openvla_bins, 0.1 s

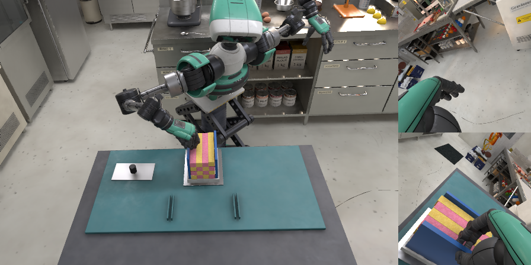R -39 47 1148, 11 73 67, 99 -8 -9, 3, tips 15 38 124, 24 56 125, 6 56 125, -10 43 56, -22 42 51. L 540 -398 1439, 5 75 66, -66 -47 58, 96, tips 15 12 123, 21 -106 124, 4 -106 125, -13 -107 122, -28 -104 102. Base. Camera 933, -5 -75 -66

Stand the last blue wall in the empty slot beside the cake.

127 128 129 127 127 129 0 128 128 128 128 128 128 128 128 128 128 128 128 128 128 128 128 128 128 128 128 128 255 128 128 128 128 128 128 128 128 128 128 128 128 128 128 128 128 128 128
